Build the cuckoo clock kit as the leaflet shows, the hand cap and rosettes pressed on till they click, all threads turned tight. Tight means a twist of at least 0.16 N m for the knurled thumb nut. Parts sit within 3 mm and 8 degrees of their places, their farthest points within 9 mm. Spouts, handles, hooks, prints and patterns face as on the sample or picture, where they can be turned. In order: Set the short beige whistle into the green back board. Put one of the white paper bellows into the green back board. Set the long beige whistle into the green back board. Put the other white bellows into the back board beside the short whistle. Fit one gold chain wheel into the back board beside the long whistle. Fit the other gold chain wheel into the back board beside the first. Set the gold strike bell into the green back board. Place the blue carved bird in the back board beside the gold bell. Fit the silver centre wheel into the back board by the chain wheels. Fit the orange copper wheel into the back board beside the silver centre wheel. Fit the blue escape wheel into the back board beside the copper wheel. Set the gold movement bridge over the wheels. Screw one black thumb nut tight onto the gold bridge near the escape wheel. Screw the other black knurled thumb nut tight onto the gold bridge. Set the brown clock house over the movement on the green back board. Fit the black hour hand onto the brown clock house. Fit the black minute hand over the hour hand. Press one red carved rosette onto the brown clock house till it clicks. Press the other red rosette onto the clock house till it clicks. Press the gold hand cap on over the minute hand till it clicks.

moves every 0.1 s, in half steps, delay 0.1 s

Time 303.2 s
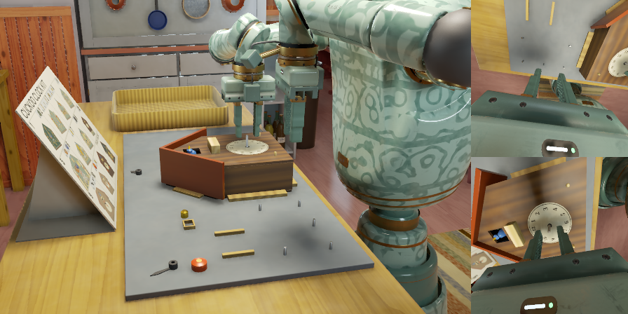C521 R507589514500600500598501520030e495551584 L525569458500600500488500599033e567521400

R502522501
R502520501
R500518500
R500520500
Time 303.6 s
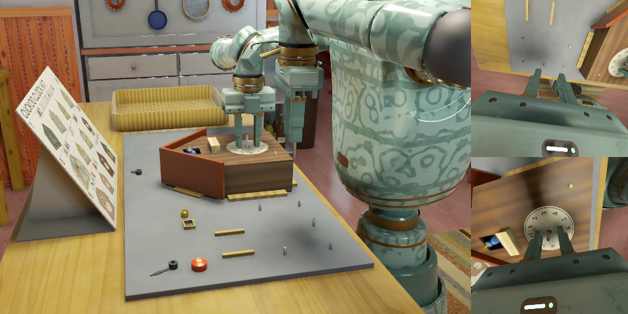C521 R507593515500600500598500520030e496553584 L525569458499600500488500599033e567521400

R500528500
R500532500
R500534500
hold
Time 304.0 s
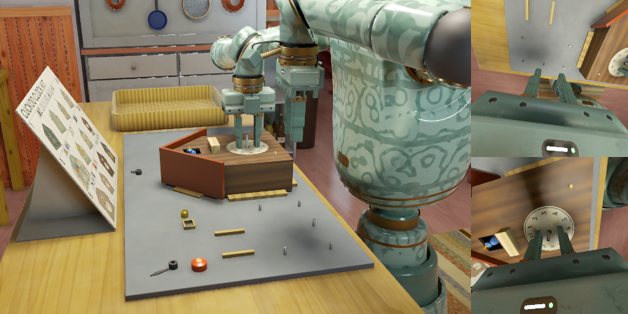C521 R507593515500600500598500520030e496553584 L526569459499600500488500599033e567521400

hold
R500518500
R500502500
R500480500
R497454500
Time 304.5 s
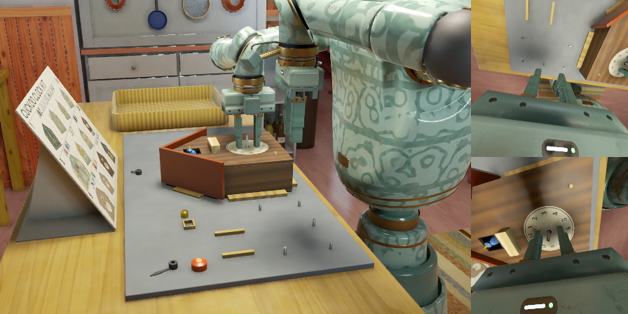C521 R506593514500600501598500520030e495552584 L525569458500600500488500599033e567521400

R490430502
R473422504500496500500
R440454506500490500500
R409494512500486500500
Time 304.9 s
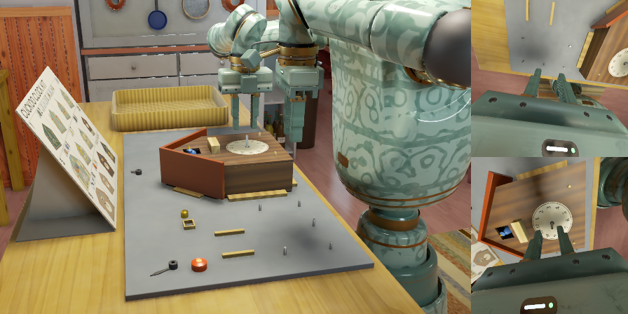C521 R502578515500600500598500522030e494541585 L525569458499600500488500599033e567521400

R396520514500484500500
R396526514500484500500
R395528513502484501500
R395530513502484501503
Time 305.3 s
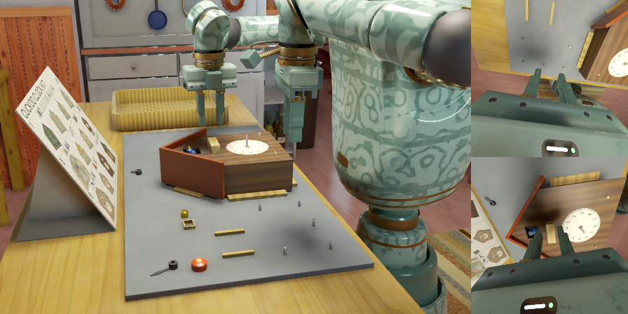C521 R480581518501600500594499533030e494539587 L525569458500600500488500599033e567521400

R395530513500482503500
R395530513500482503500
R396532514500484503500
R400536512500484500500
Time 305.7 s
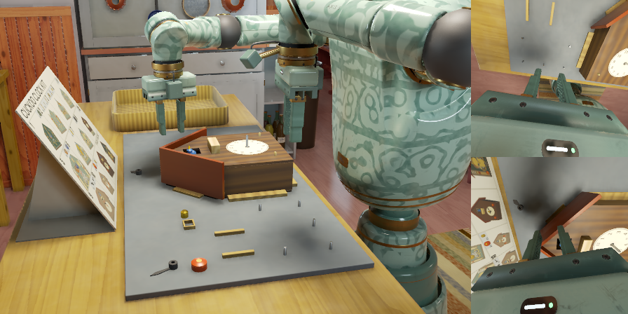C521 R458587520501600500590499544033e494538581 L525569458500600500488500599033e567521400

R420552508500488500500
R445566506500492503500
R471560504
R490544502500498503500
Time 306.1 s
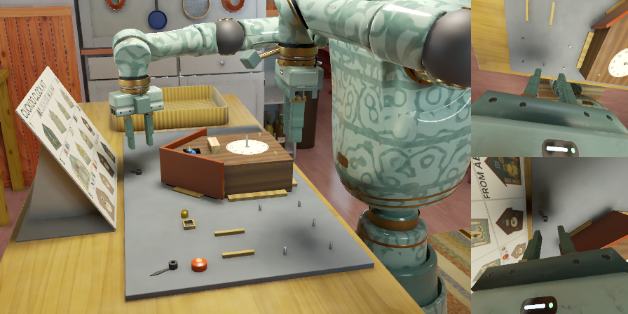C521 R443597522501600500586499551033e496543570 L525569458500600500488500599033e567521400

R500530500
R501520498
R500512500
hold
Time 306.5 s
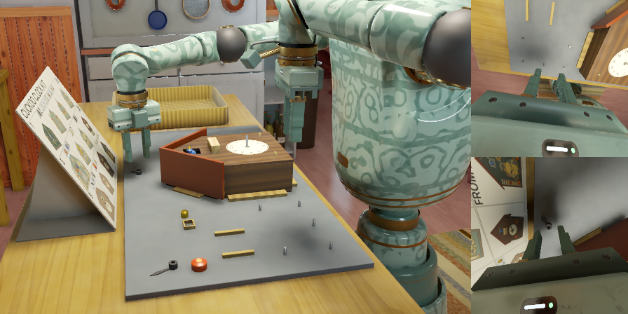C521 R442602522501600500586500551033e497545569 L525569458500600500488500599033e567521400

hold
hold
hold
R501516496500498500500
R502530494
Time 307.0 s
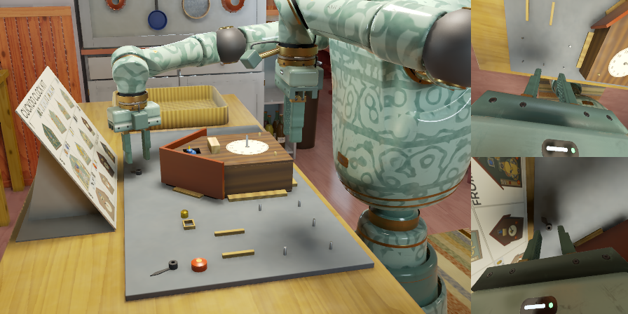C521 R442603522500600500586500552033e497546569 L525569458500600500488500599033e567521400

R502536494
R501532498
R502524501
R500516500
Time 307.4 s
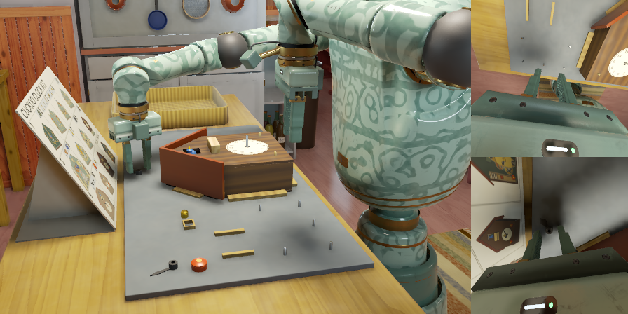C521 R442610521501600500585500552033e498549567 L525569458500600500488500599033e567521400

R500508500
hold
R502504501
hold
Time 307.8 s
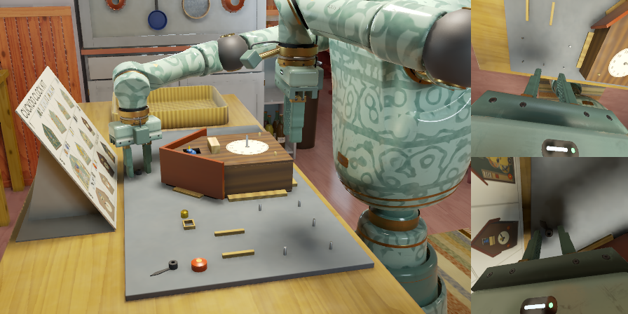C521 R442611521500600500585500552033e498549566 L525569458500600500488500599033e567521400

R500504500500498500467
hold
hold
hold
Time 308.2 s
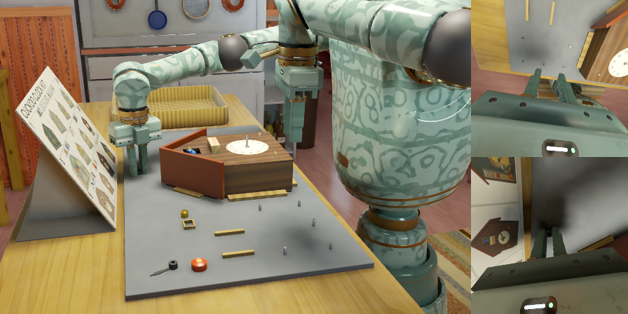C521 R442611521500600500585500553013e498549566 L525569458500600500488500599033e567521400

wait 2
R502478501
R504450501
R510420501500494500500
R518410500500486500500e487456531
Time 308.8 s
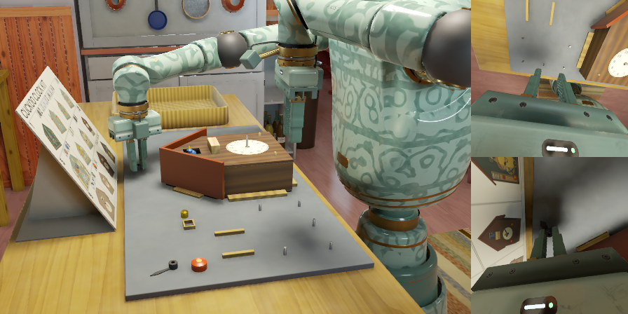C521 R442606521500600500585500553013e497547568 L525569458500600500488500599033e567521400

R531422497500474500500
R542448497500466500500
R548466496501462498500
R548478496500460497500
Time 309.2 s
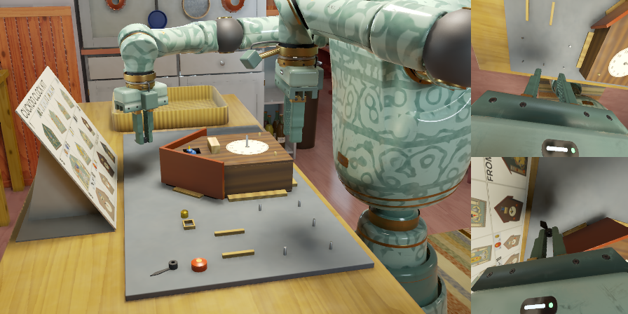C521 R450589521499600500572501569013e495538578 L525569458500600500488500599033e567521400

R548484496500460497500
R546488495500460500500
R546486495500460500500
R548486496498462499500
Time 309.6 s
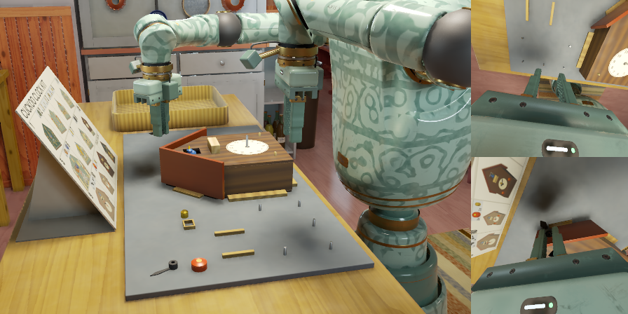C521 R458586520500600500552500586013e494536582 L525569458500600500488500599033e567521400

R549486495498462499500
R548486496501460498500
R548486496501460498500
R549486495500460500500
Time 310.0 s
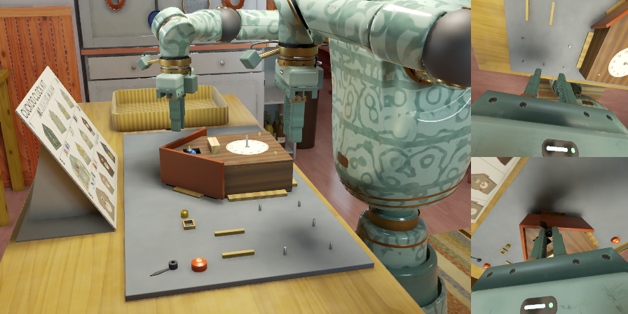C521 R468583519500600500525500597013e494534586 L525569458500600500488500599033e567521400

R548486496500462500500
R546486495501462498500
R546486495501462498500
R548486496498460499500
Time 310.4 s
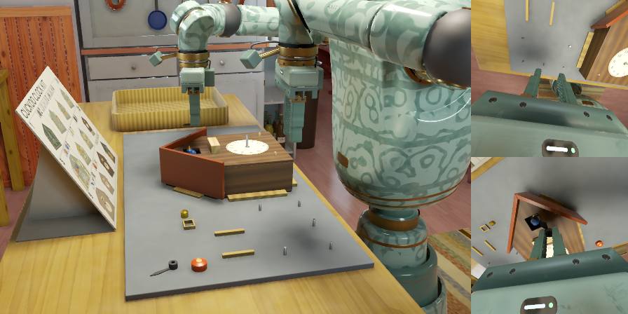C521 R480579517500600501492499600013e494530587 L525569458500600500488500599033e567521400

R548486496498460499500
R548486496500462500500e501490498
R549488495500462500500e501492496
R546488495500460500500e501488496
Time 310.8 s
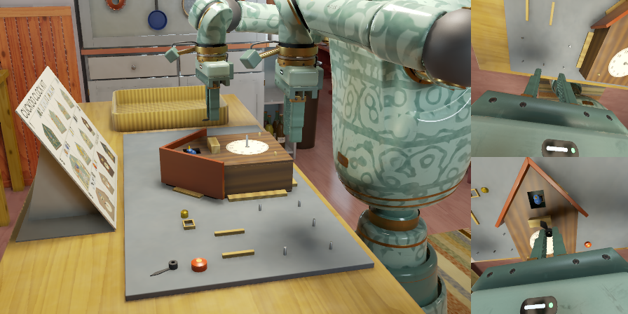C521 R490576516500600500464500593013e494528588 L525569458500600500488500599033e567521400

R548486496500460500500
R548488496501462498500
R548496496501462498500
R545510496500462500500
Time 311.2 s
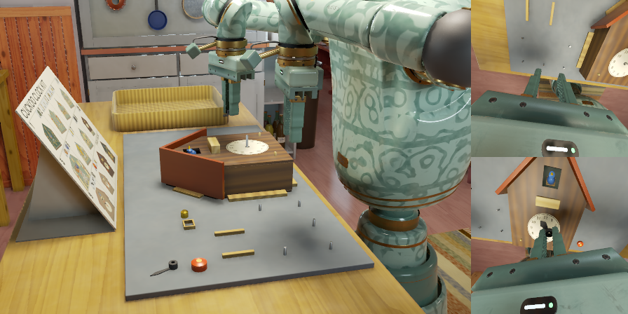C521 R499573516500600501441500581013e494526587 L525569458500600500488500599033e567521400

R535530496498472499500
R523544498498482499500
R511542499
R503528500500498500500
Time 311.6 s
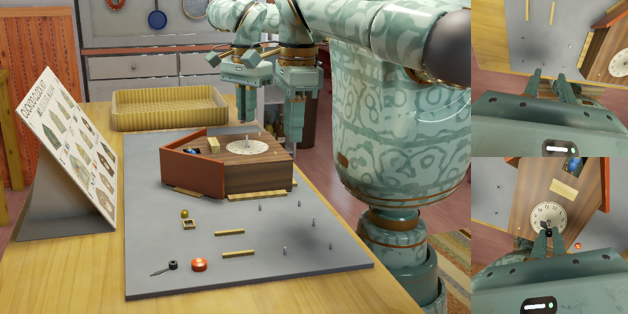C521 R506579515501600500425500566013e494529585 L525569458500600500488500599033e567521400

hold
R500504500
hold
hold
hold
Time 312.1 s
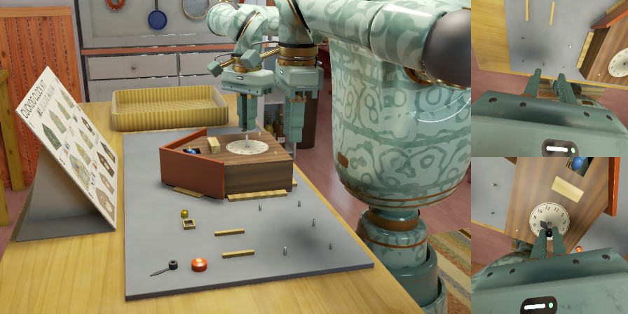C521 R506582515501600501425500566013e494530585 L525569458500600500488500599033e567521400

R502508501
R502514501
R500518503
R502520501
R502522501
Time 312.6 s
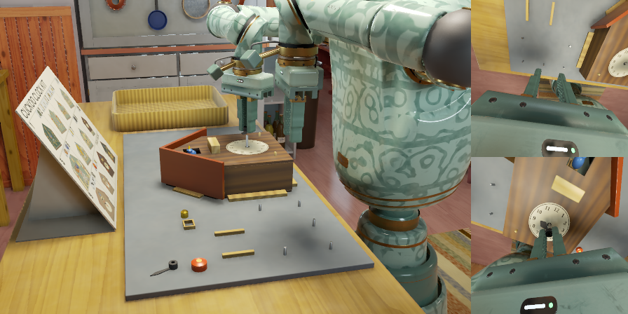C521 R506584515501600501425500566013e494532585 L525569458500600500488500599033e567521400

R500524500
R500528500
R500534500
R500534500
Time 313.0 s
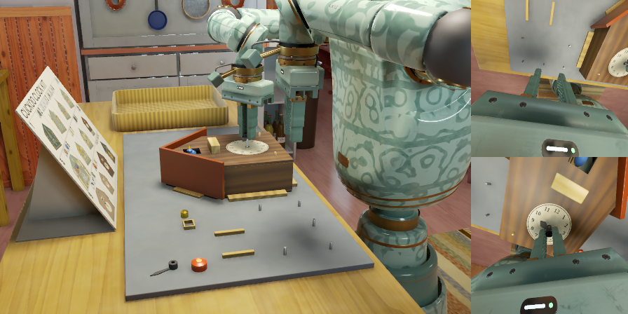C521 R506589515501600501425500566013e494535585 L526569459499600500488500599033e567521400

R500528500
R500524500
R500524500
R500524500
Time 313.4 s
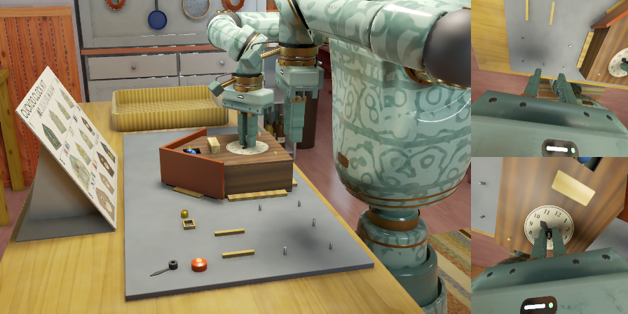C521 R506593515501600501425500566013e494537585 L526569459500600500488500599033e567521400

R500526500
R500528500500500500500
hold
hold
R500532500
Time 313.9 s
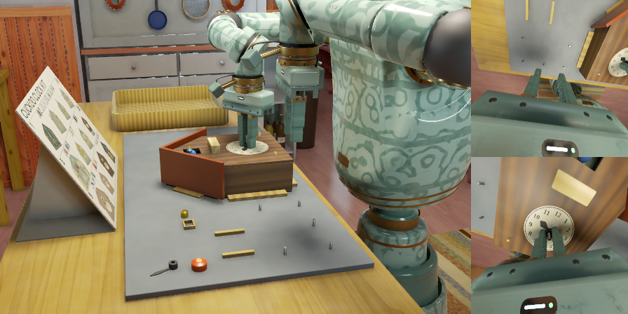C521 R506593515500600501425500566013e494537585 L526569459499600500488500599033e567521400

R500534500
R500536500
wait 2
R500520500
R500506500
R500502500
R500502500500500500511
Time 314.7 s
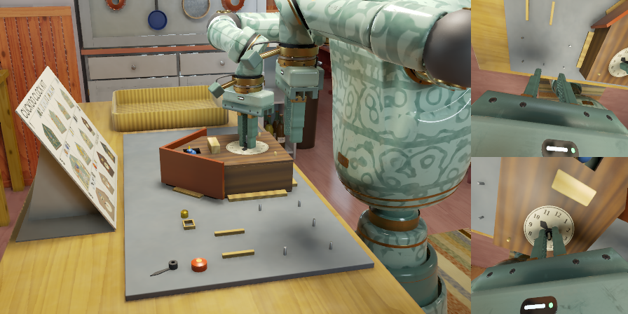C521 R506593515500600501425500566013e494537585 L525569458500600500488500599033e567521399

hold
R500498500
R500480500
R500456500 L498504499
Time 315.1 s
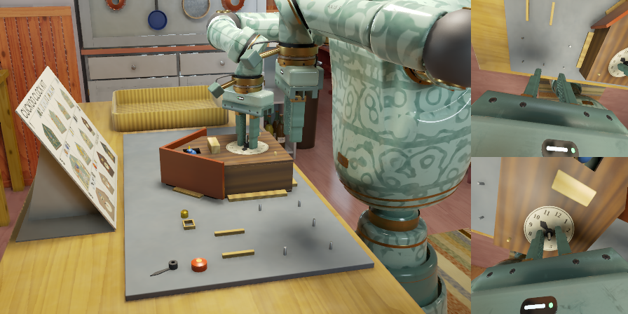C521 R506592515500600501425500566024e494535585 L525569458500600500488500599033e567521400

R499430507 L485510487500498500500
R496416520e503450521 L465518476
R488430548 L443528462500498500500
R481454578 L426536451500498500500e483520504
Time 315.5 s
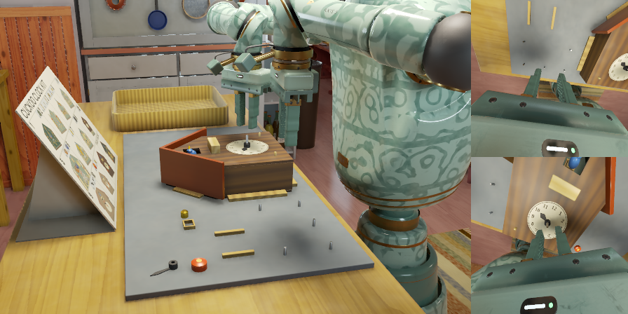C521 R506577518500600500425500566024e494526591 L520571455500600500487500599033e566524399

R478480597 L420538445500496500500e478520507
R477498601 L420538445e473520511
R476504606 L419538444499496502500
R478508607 L419538444499496502500
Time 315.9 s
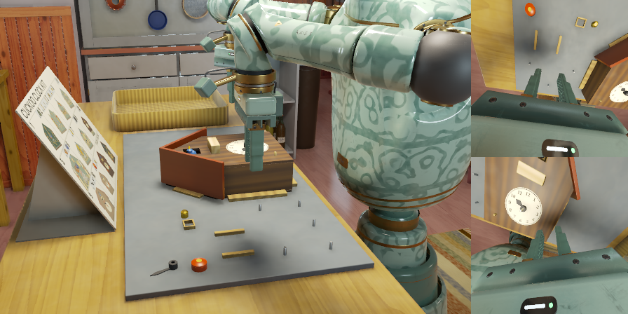C521 R501572538500600500425500566024e498525612 L503579443501600501485500599033e561529401

R478508607 L417538443499496502500
R476508606503500500500 L416540444499496502500
R477508604 L418542446
R478506600 L423546448499498502500
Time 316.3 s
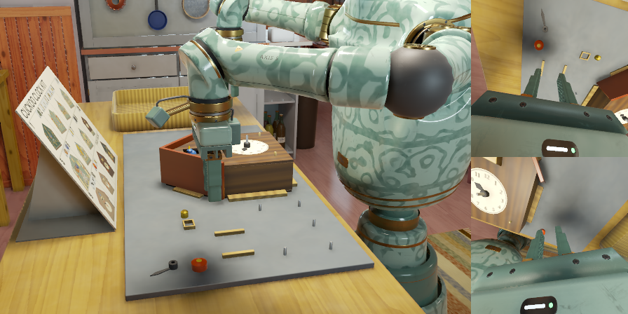C521 R496573560500600500425500566024e508525633 L486587431501600500482500598033e551534406

R483506582 L441558461499498502500
R487506555 L461566475
R495504527 L480558486500498503500
L494540495
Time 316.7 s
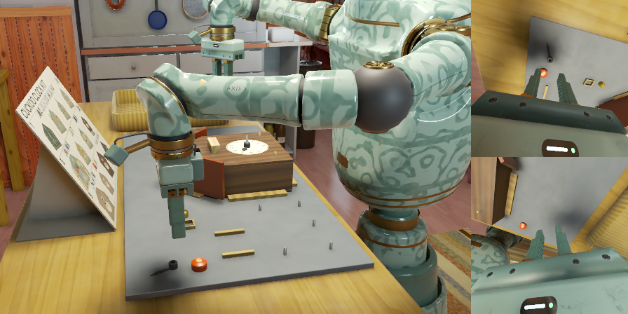C521 R492574575501600500425501566024e516526643 L475599424502600500480500598033e545541411

R502502501 L500524500
L502516501
L499510502
hold
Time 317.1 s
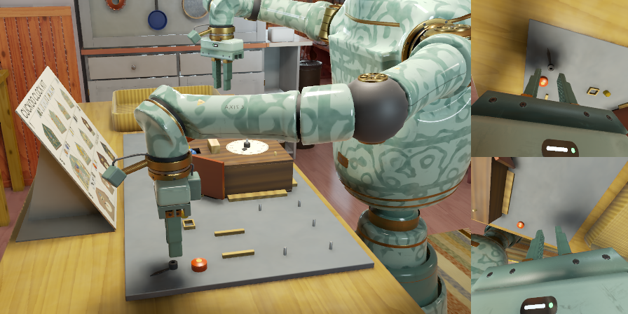C521 R492574575501600500425500566024e516526643 L474604424500600501480500598033e545543412

hold
hold
hold
L500522503500502500500
L499540504e495510506
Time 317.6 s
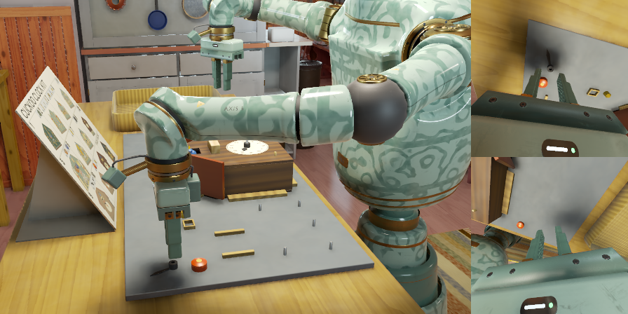C521 R492574575501600500425500566024e516526643 L474606424500600501480500598033e545544412

L497542503
L500528500
L502518501
L500508500
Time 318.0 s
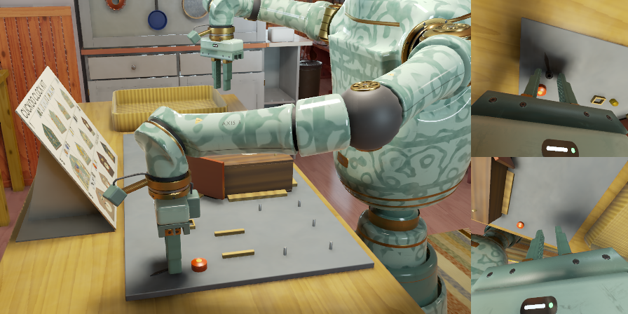C521 R492574575501600500425500566024e516526643 L474612424500600501481499598033e544546413

L500504500
hold
hold
L500500500500502500467
hold
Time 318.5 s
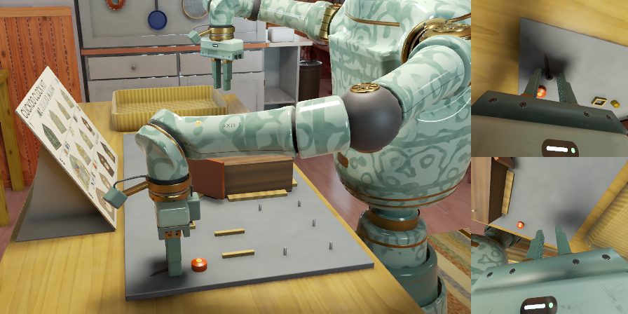C521 R492574575501600500425500566024e516526643 L474612424500600501481500598033e544547413

hold
hold
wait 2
L503480500
L503454503
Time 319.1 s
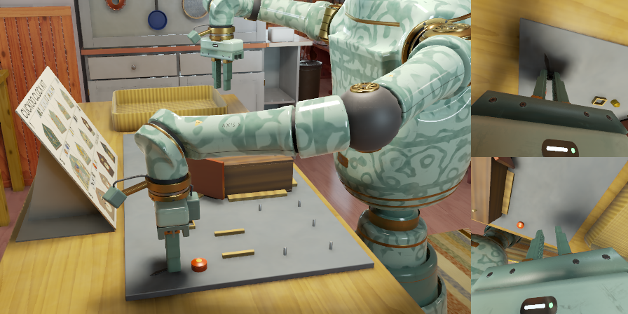C521 R492574575501600500425500566024e516526643 L474612424501600501482500598012e544546413

L507432519500508500500
L514424539500516500500
L523438559500526500500
L529462574500534500500
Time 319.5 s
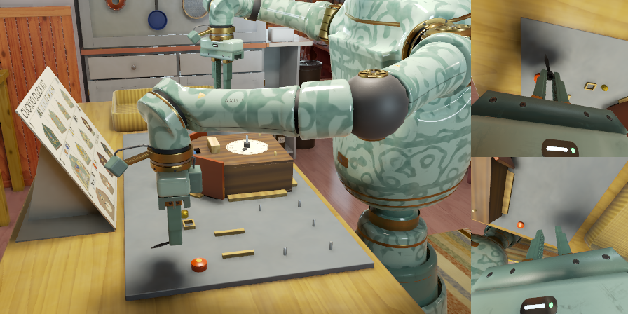C521 R492574575501600500425500566024e516526643 L476597430500600500490500599012e546539411

L531476578501538498500
L531478581501538498500e493480505
L531478581500536500500
L532480582500538500500
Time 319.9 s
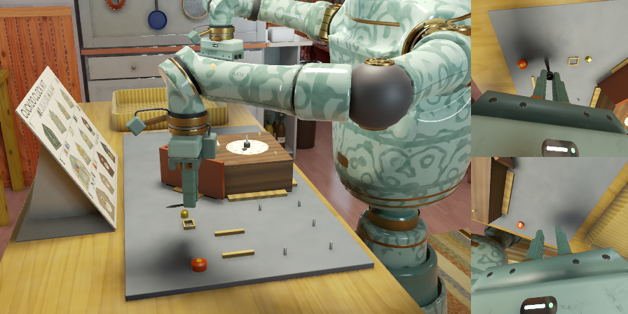C521 R492574575501600500425500566024e516526643 L482592446500600500517500599012e545536411

L532480582501538498500
L532480582501538498500
L531478581501536498500
L531478581500536500500
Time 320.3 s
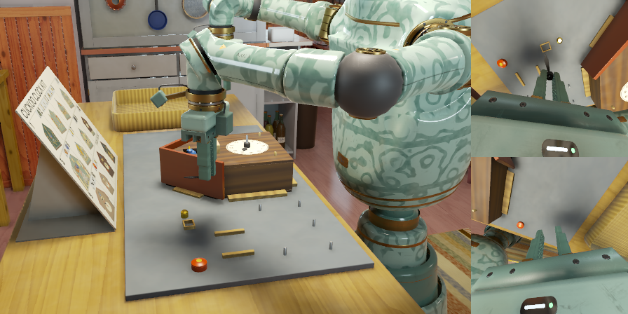C521 R492574575501600500425500566024e516526643 L489587464500600500543500590012e541534415

L531478581500536500500
L531478581500538500500
L531478581501538498500
L531480581501536498500
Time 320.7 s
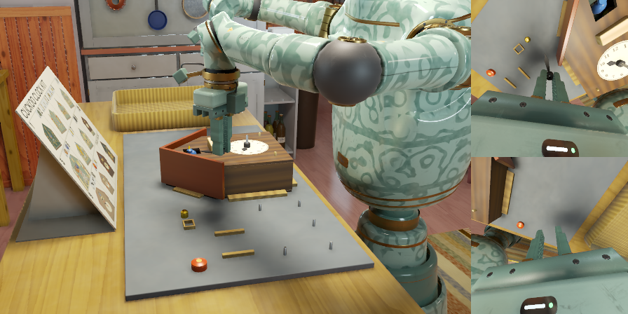C521 R492574575501600500425500566024e516526643 L495582481500600500566500575012e535531422

L531480581501536498500
L531478581502538501500
L531478581502538501500
L532482580500536500500
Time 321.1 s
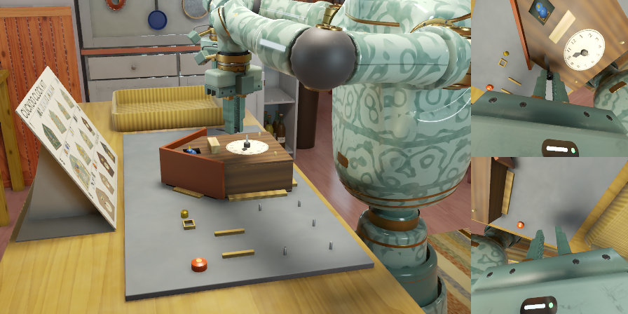C521 R492574575501600500425500566024e516526643 L501577498500600500584500554012e528527432

L532498577501534498500
L527516567501530498500
L518534544501520498500
L507540519
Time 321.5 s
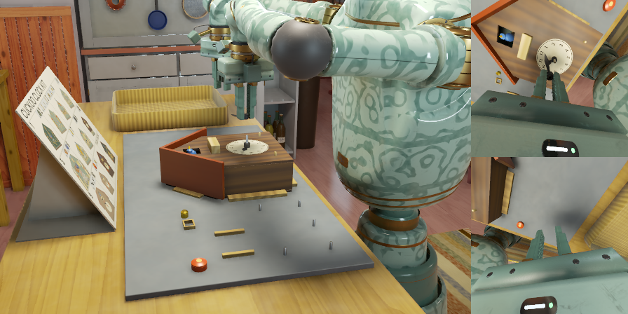C521 R492574575501600500425500566024e516526643 L507577513501600500595499533012e523530443

L502534504502502501500
L501522498
L501510498
hold
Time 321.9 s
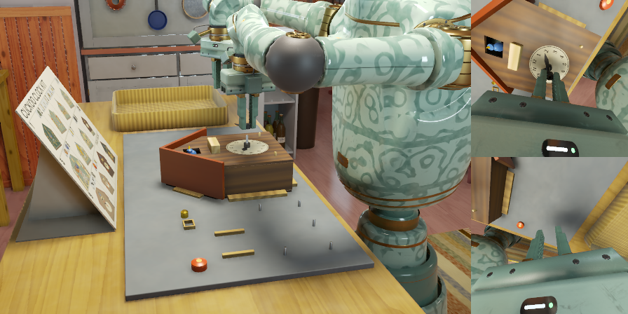C521 R492574575501600500425500566024e516526643 L508583514501600501595499531012e523534443

L500502500
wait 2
L500510500498502499500
L498516499498506499500
L500518497
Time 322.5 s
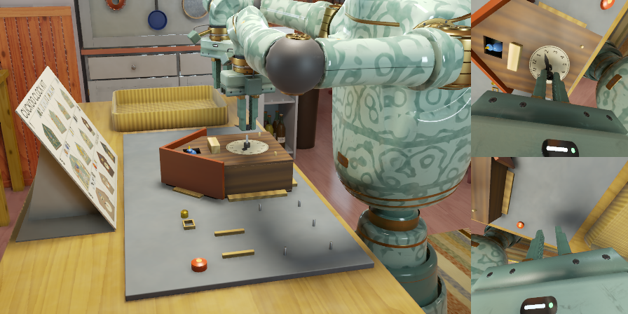C521 R492574575501600500425500566024e516526643 L508584514501600500595499530012e523535443

L501518498
L503522500
L500526500499500502500
L500526500
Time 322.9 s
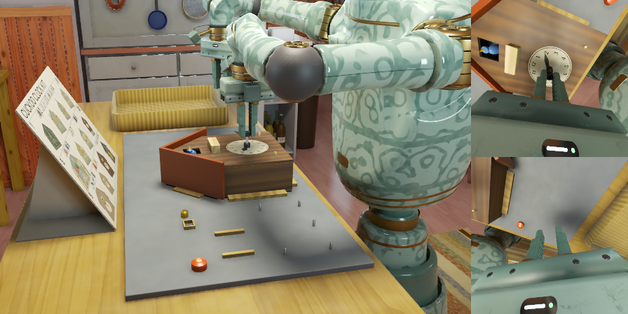C521 R492574575501600500425500566024e516526643 L508587514501600500596499528012e523537443

L500522500
L500518500
L500518500
L500526500
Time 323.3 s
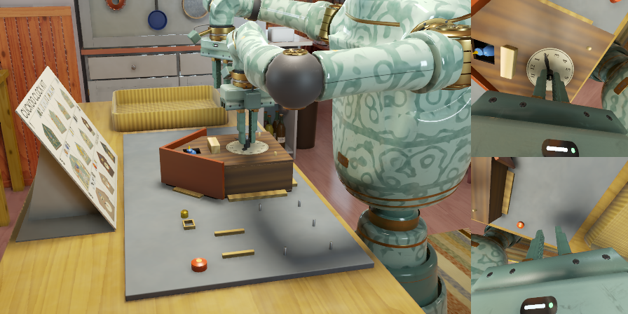C521 R493574575501600500425500566024e516526643 L508591514500600500596500528012e523540443

L500532500
hold
hold
L501534498
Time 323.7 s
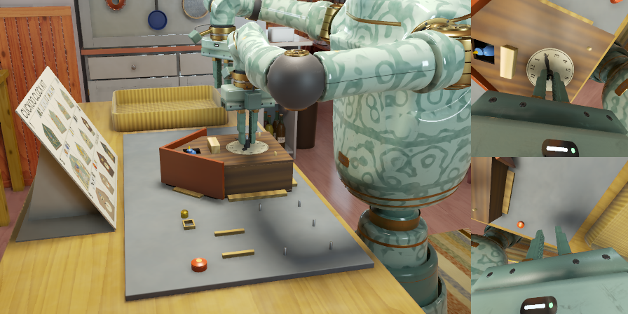C521 R493574575500600500425500566024e516526643 L508591514500600500596500529012e523540443

L501536498
L501538498
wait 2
L501522498
L501508498
L500504500
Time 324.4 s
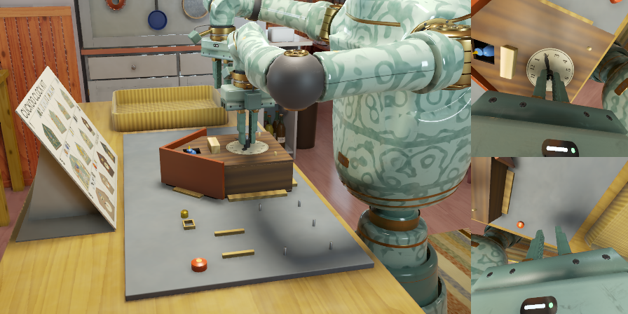C521 R493574575501600500425500566024e516526643 L508591514500600500596500528012e523540443

L500504500498500499511
L500504500500500500500
hold
hold
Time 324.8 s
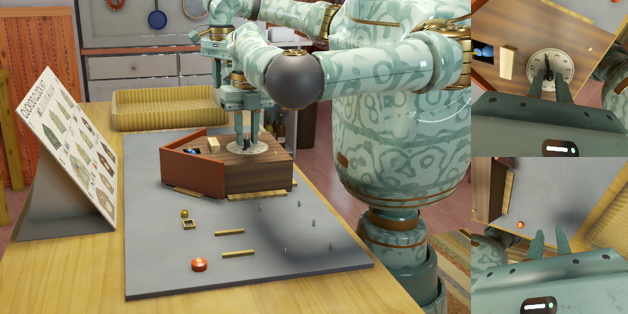C521 R492574575501600500425500566024e516526643 L507591514501600500596499528023e523540443

L503498500
L503480500
L500456497500498500500
L494440479500490500500
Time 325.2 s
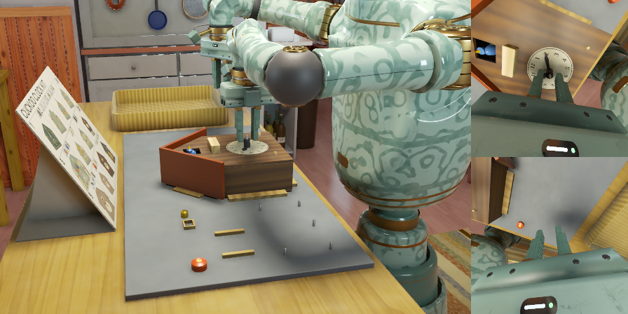C521 R492574575501600500425500566024e516526643 L507587514501600500596499529023e523536443

L489438457500482500503
L485462435500472500500
L482492422500466500500
L480512415500464500500
